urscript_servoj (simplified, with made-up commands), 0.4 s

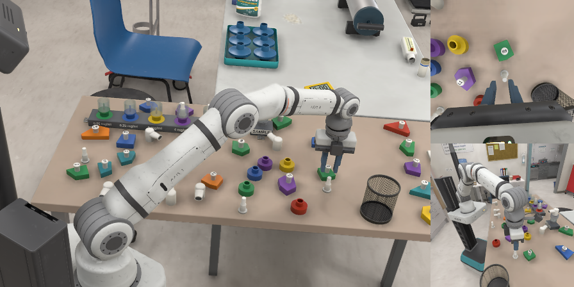R joints 26 52 55 0 73 -55, 694 -308 86, 0 0 -100, 48 -87 0, 26. Torso joints 555. Base. Camera -646 -695 1109, 70 41 -58, 54 -84 5
servoj([0.4540, 0.9126, 0.9565, 0.0056, 1.2700, -0.9611])
rq_move(195)
set_torso([0.555])
set_base([0.000, 0.000, 0.0000])

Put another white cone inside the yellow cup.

servoj([0.4590, 0.9210, 0.9523, 0.0024, 1.2629, -0.9648])
set_base([0.000, 0.000, 0.0003])
